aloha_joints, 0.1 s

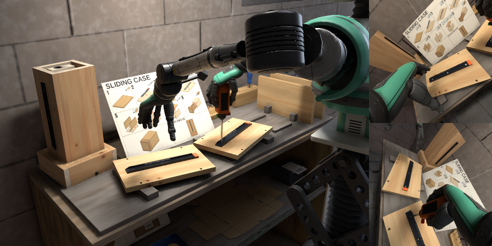R joints 84 22 -88 114 49 -69 52, 405 104 1038, 9 -2 -100, 72 69 5, 35, tips 3 18 123, 23 66 125, 6 71 126, -11 76 122, -28 82 110. L joints 34 111 -47 121 98 -34 2, 395 398 1040, -1 -1 -100, -97 26 1, 96, tips 15 12 123, 21 -106 124, 4 -106 125, -13 -107 122, -28 -104 102. Torso joints 340. Base. Camera -309 1041 1454, 64 -67 -38, -73 -68 -3
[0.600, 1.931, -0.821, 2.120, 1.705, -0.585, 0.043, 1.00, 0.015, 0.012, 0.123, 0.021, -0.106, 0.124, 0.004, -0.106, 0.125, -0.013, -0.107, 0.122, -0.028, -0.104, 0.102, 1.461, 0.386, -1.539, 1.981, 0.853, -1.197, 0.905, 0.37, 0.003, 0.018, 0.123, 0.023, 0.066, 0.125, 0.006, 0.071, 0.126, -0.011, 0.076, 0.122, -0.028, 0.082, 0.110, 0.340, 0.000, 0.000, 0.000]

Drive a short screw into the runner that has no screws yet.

[0.601, 1.931, -0.822, 2.120, 1.706, -0.585, 0.042, 1.00, 0.015, 0.012, 0.123, 0.021, -0.106, 0.124, 0.004, -0.106, 0.125, -0.013, -0.107, 0.122, -0.028, -0.104, 0.102, 1.454, 0.347, -1.539, 1.975, 0.800, -1.284, 1.030, 0.21, 0.006, 0.041, 0.118, 0.022, 0.056, 0.123, 0.005, 0.063, 0.124, -0.011, 0.074, 0.122, -0.028, 0.083, 0.110, 0.340, 0.000, 0.000, 0.000]
